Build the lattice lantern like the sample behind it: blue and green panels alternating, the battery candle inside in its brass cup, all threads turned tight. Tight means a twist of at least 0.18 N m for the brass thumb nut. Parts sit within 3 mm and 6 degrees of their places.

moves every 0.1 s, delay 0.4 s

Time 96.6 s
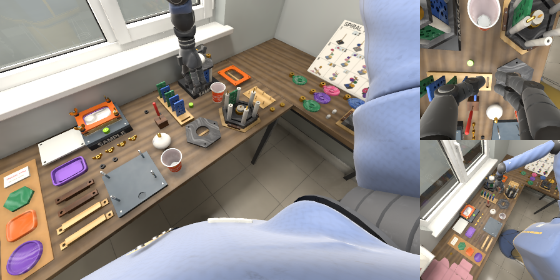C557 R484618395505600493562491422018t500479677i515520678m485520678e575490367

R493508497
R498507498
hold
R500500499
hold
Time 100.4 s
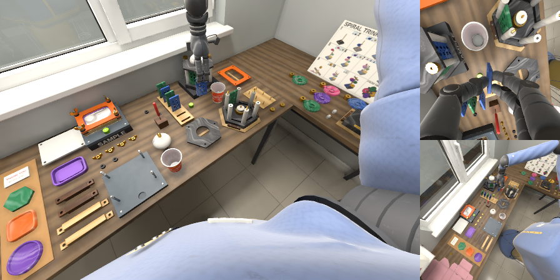C557 R496611407500600493523493403002t500487677i515512678m485512678e586492366

R561484494499520499500e549501476
R553489492499516499500e538492474
R542496492499512499500e528493479
R527503495500508499500e519502489
R514509497500504499500e510508498
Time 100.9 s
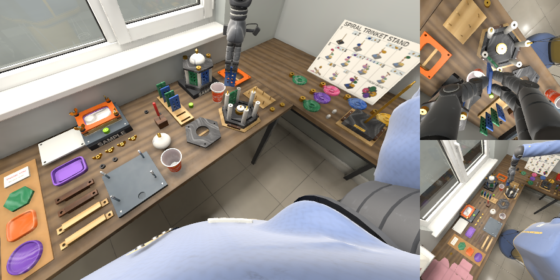C557 R526602410497600493483493402002t500487677i515512678m485512678e616492355

R505510498e503507502
R501507499
hold
R499500498
hold
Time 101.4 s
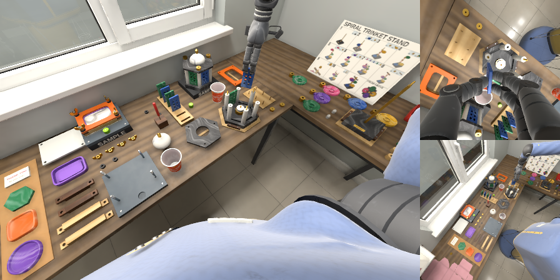C557 R547603408496600493463492407002t500487677i515512678m485512678e631491345

R499499499500501500500
R499498499
hold
hold
R500501499
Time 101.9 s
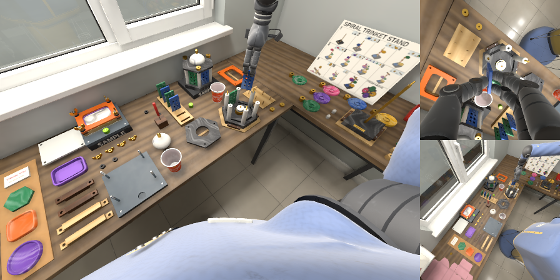C557 R547604407496600493463492407002t500487677i515512678m485512678e631492346

R500505499
R500508499
R499510499
R499517498
R499525498
R499530499e499515508
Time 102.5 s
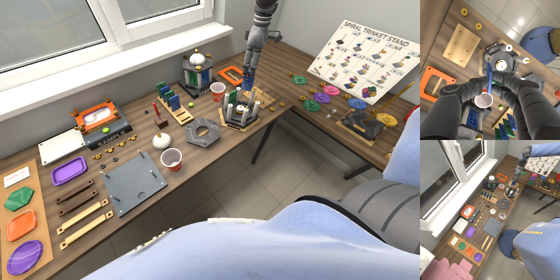C557 R547606407496600492463492408002t500487677i515512678m485512678e632493346

R499530499
R499525499
R499518498501500500500
R499509498
hold
